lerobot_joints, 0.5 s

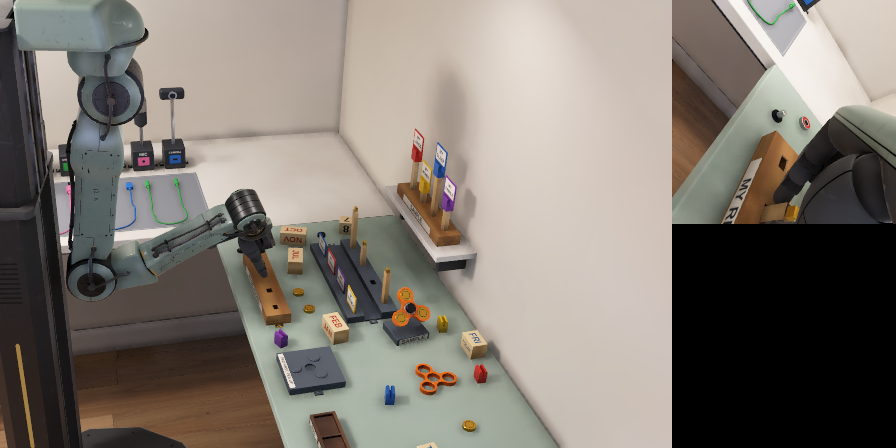R joints -5 -14 133 38 -98 -84, 377 150 829, 32 3 -95, -9 100 0, 7, tips 20 37 148, 21 73 150, 8 54 75, -14 52 68. Torso joints 612. Base. Camera 259 -1563 1945, 14 85 -50, 99 -13 6
{"j1.pos": -5.0, "j2.pos": -14.4, "j3.pos": 133.0, "j4.pos": 37.6, "j5.pos": -97.8, "j6.pos": -84.2, "grip.pos": 6, "thumb_x.pos": 19.9, "thumb_y.pos": 36.9, "thumb_z.pos": 148.1, "index_x.pos": 21.1, "index_y.pos": 72.8, "index_z.pos": 150.1, "middle_x.pos": 8.4, "middle_y.pos": 53.9, "middle_z.pos": 75.3, "ring_x.pos": -13.5, "ring_y.pos": 52.2, "ring_z.pos": 67.7, "t1.pos": 611.7, "forward.pos": 0.0, "left.pos": 0.0, "turn_left.pos": 0.0}

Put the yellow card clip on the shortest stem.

{"j1.pos": -5.0, "j2.pos": -14.2, "j3.pos": 136.2, "j4.pos": 37.9, "j5.pos": -100.4, "j6.pos": -82.2, "grip.pos": 13, "thumb_x.pos": 19.8, "thumb_y.pos": 31.7, "thumb_z.pos": 148.7, "index_x.pos": 19.9, "index_y.pos": 80.1, "index_z.pos": 150.1, "middle_x.pos": 8.4, "middle_y.pos": 52.7, "middle_z.pos": 84.1, "ring_x.pos": -13.5, "ring_y.pos": 50.2, "ring_z.pos": 76.0, "t1.pos": 611.8, "forward.pos": 0.2, "left.pos": 0.0, "turn_left.pos": 0.0}
